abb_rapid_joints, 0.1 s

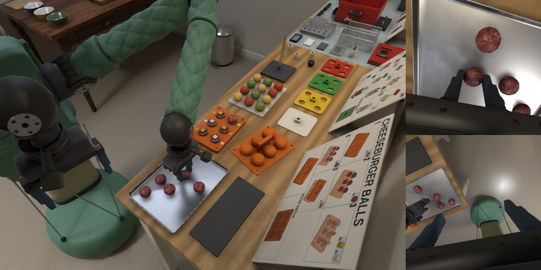R joints 116 22 -86 102 -63 98 -97, 637 77 1139, 0 0 -100, 0 -100 0, 110. L joints -40 122 37 126 105 -70 65, 608 336 879, 1 0 -100, 20 -98 0, 35. Torso joints 490. Base. Camera 1010 108 1579, -52 41 -75, 65 76 -4
T_ROB_R: MoveAbsJ [116.2,22.0,-86.1,102.1,-63.5,97.7,-97.2], vmax, fine, tool0;
T_ROB_R: g_MoveTo 110.0;
T_ROB_L: MoveAbsJ [-39.8,121.6,36.7,126.2,104.7,-70.0,65.1], vmax, fine, tool0;
T_ROB_L: g_MoveTo 34.8;
Set_torso [489.8];
Set_base [0.0,0.0,0.0];

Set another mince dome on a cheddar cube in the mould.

T_ROB_L: MoveAbsJ [-39.5,121.6,36.8,126.2,105.1,-70.3,64.9], vmax, fine, tool0;
T_ROB_L: g_MoveTo 31.2;
